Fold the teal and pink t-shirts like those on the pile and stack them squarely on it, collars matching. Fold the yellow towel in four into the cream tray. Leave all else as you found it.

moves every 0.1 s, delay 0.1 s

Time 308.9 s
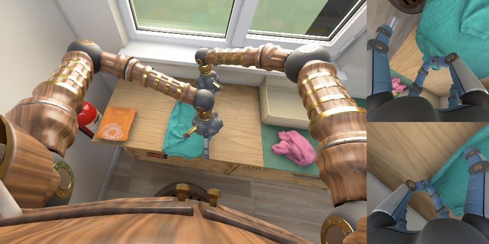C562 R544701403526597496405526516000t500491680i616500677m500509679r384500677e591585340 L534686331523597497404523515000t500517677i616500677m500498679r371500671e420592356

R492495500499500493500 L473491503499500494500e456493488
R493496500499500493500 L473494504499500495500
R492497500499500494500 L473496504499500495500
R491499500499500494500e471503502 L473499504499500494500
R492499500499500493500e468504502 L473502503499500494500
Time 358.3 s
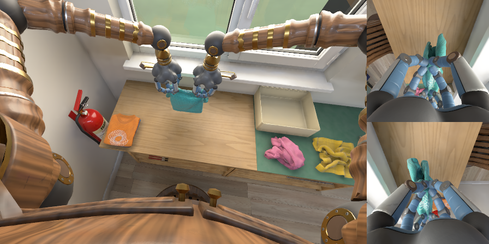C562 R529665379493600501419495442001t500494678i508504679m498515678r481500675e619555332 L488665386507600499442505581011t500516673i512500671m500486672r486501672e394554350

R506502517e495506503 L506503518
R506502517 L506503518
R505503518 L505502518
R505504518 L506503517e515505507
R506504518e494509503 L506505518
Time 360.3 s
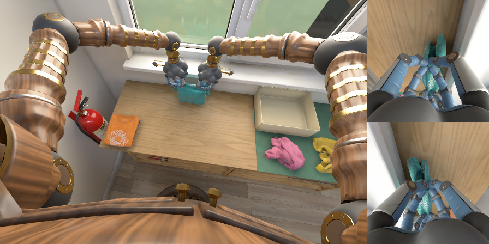C562 R536690407494600505419498441001t500494678i508504679m498515678r481500675e607574336 L496690413508600503442502582011t500516673i512500671m500486672r486501673e413574357

R498512482505500500500 L497512482505499499500e494503498
R498511482504500500500 L497511482504500499500
R498510481504500499500 L498510481504500499500
R497510480504501499500e503501498 L498510481504500499500
R497510481504501500500e500502500 L497511481504500500500
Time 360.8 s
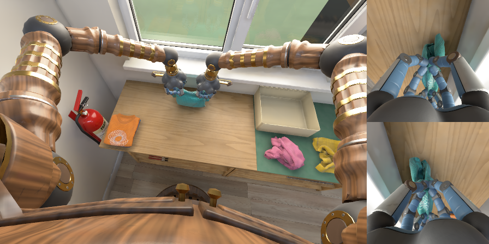C562 R535697397495599514419504442001t500494678i508504679m498515678r481500675e612575334 L494697403509599512442496581011t500516673i512500671m500486672r486501673e406575355

R497511482504500500500 L497511481504500500500
R498513482504500499500 L497512482504500499500
R498513482504500499500 L497512483504500499500
R498513483504500499500 L498513483504500499500
R498513483504500499500 L498514483504500500500e498511497
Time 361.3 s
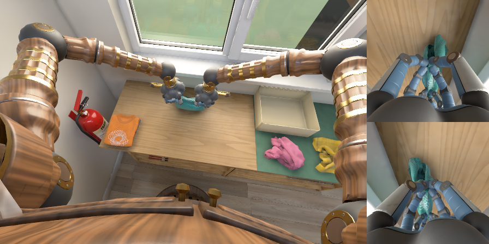C562 R533703389497598521419509443001t500494678i508504679m498514678r481500675e613577334 L493704395510598519442491581011t500516673i512500671m500486672r486501673e402578353

R498514483504500500500 L498514483504500500500e498511497
R499514484504500500500 L498513484504500499500
R499514484504500499500 L498513484504499499500
R497513484504500499500 L498513484504499500500
R497514484504500499500 L497515483504500500500
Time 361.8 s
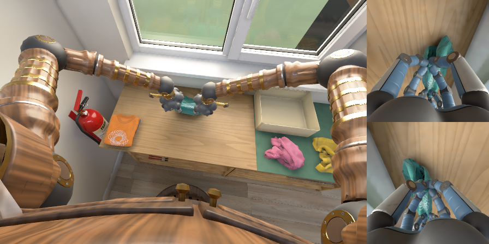C562 R532712381498596528419515444001t500494678i508504679m498514678r481500675e614583332 L492711387511596526441486579011t500516673i512501671m500486672r486501673e399585350

R499515484504500499500 L497515485504500499500
R498515484504500500500e497516497 L498515484504500499500
R498515485504500500500 L498515485505500500500
R499516485504500499500 L498515486504500499500
R499515486504500499500 L499515486504500499500
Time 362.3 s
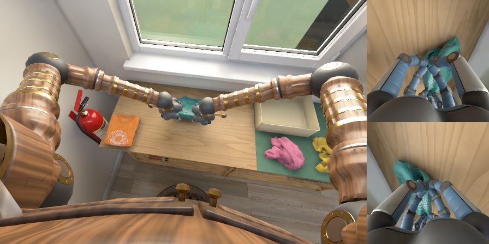C562 R531721373499593536419520445001t500494678i508504679m498514678r481500675e614594329 L490721379513593534441480578011t500516673i512501671m500486672r486501673e395598344

R498514487504500499500 L498514487504500500500
R499513489504500500500 L499513489503500500500
R499511491503500500500 L499511491502500499500m500522485
R500508493 L500508493502500499500
L500504496
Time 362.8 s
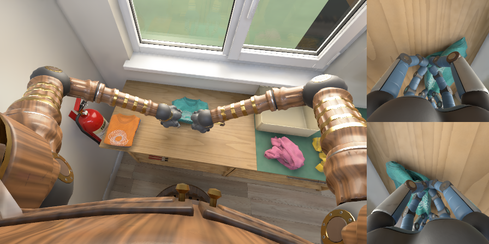C562 R530728368500591541419524446001t500494678i508504679m498514678r481500675e614601327 L489728375514591538441477577011t500516673i512501671m500486672r486501673e393605340

R501501499501500500500
R501500499 L500499499
hold
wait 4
R500500499t500523484i465496472m502466475r526500483 L500500499t500487492i481499487m500521486r521499486
R500501499t500509491i481496484m502479485r516500491 L500501499t500494497i491499495m500511494r511499494
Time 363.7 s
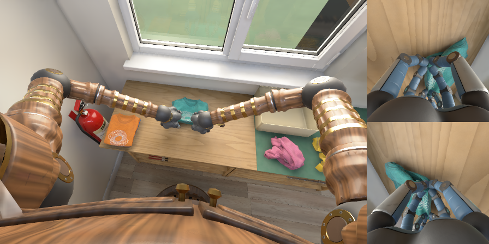C562 R530728368500591542419524447001t500494678i508504679m498514678r481500675e613602326 L490728374514591539440476577011t500516673i512501671m500486672r486501673e393607339

Rt500489499i506496496m502502496r499500500 Lt500506503i508499504m500494503r494499503
R501501499t500478502i520497500m502515501r490501504 L500500499t500513505i517499507m500485506r485499506
Rt500483501i522498502m502519503r488502504 L500500499t500514505i519499507m499483506r484499506
Rt500486502 Lt500508503i512500504m499488504
Rt500495500i506500501m500505501r496500501 Lt500502501m500496501r496500501
